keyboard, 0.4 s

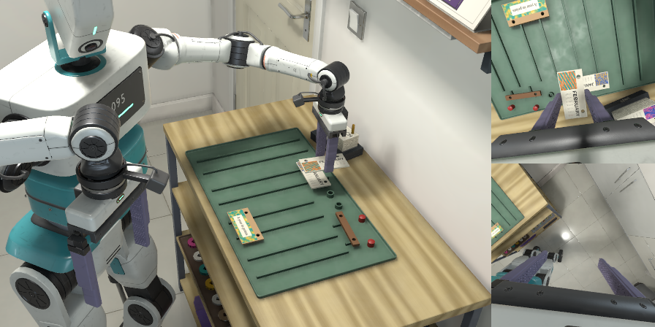R -197 744 693, 0 100 0, -41 0 -91, 128. L 217 1043 1362, -1 100 0, -25 0 97, 57. Base. Camera 1149, 0 61 79, 100 0 0

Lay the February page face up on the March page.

L> d32 r12 w103 e36 x5
